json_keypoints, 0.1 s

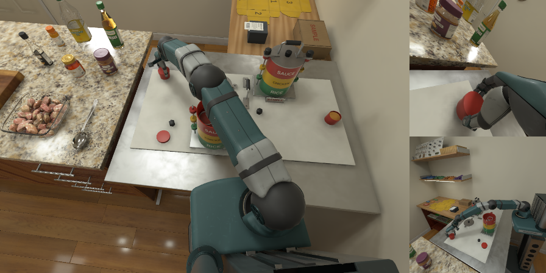R 779 325 57, 0 0 -100, 92 39 0, 53, tips 15 11 124, 24 79 126, 7 79 125. Base. Head -4 62. Camera 4 169 764, 46 -3 -88, -7 -100 0
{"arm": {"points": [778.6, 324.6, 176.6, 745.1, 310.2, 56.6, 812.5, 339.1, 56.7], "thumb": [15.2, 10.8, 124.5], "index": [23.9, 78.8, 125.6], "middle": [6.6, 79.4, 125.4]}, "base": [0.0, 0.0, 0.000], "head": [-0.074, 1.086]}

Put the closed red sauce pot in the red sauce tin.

{"arm": {"points": [777.6, 324.9, 195.4, 751.0, 313.3, 75.4, 804.8, 336.3, 75.5], "thumb": [16.2, 23.0, 123.5], "index": [23.6, 73.0, 125.2], "middle": [6.5, 72.3, 124.1]}}
